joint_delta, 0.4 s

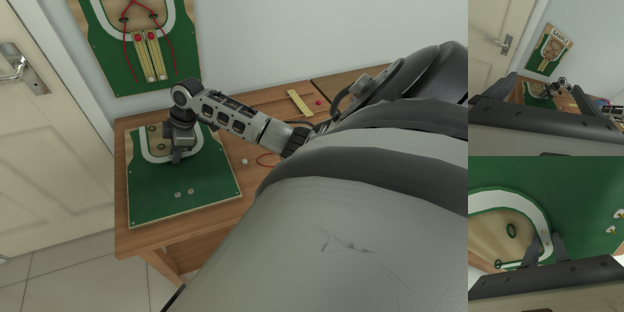R joints 19 31 -13 87 48 -85 -46, 474 -274 826, 19 28 -94, -84 55 0, 26. L joints 5 39 -6 138 -104 43 0, 398 93 1147, 55 -83 -7, -78 -54 32, 110. Torso joints 476. Base. Head -52 52. Camera 87 -59 1342, 38 -48 -79, -78 -62 0

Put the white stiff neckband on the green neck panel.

R500500500500500500500515 B500500500 E500500
